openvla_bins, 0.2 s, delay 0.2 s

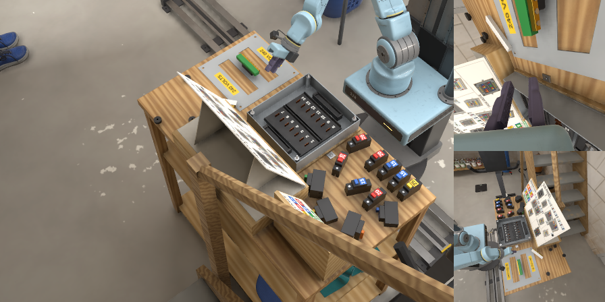R 160 -282 1984, -54 74 40, 61 2 79, 24. Base. Camera 1613, -6 -54 -84

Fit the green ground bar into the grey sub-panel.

119 118 146 116 114 138 85 128 128 128
